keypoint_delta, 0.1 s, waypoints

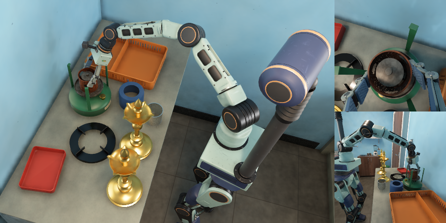R -252 1225 1046, -43 89 -16, -36 -1 93, 88. Base. Camera 1417, 8 81 58, 99 -10 0

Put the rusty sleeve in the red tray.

R500475499498500509505500492 B501500500
